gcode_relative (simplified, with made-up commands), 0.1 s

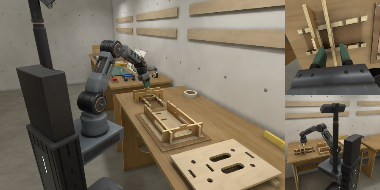R 608 55 143, 29 -18 -94, -52 -85 0, 40. Base. Camera -435 -729 563, 73 58 -36, 62 -78 0

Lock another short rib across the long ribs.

G91 G1 X0.9 Y0.5 Z-1.0
